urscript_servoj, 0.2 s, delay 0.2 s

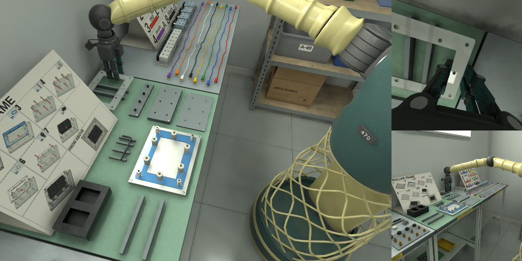R joints 108 59 56 68 106 77 -143, 827 -650 894, 0 1 -100, -54 -84 0, 28. Torso joints 604. Base. Camera 843 234 1568, -26 -57 -77, -94 34 6
servoj([1.8842, 1.0300, 0.9854, 1.1850, 1.8480, 1.3489, -2.4925])
rq_move(192)
set_torso([0.604])
set_base([0.000, 0.000, 0.0000])

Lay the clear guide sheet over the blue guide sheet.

servoj([1.9066, 1.0338, 0.9871, 1.1906, 1.8470, 1.3710, -2.4896])
rq_move(214)
set_base([0.000, 0.000, -0.0001])
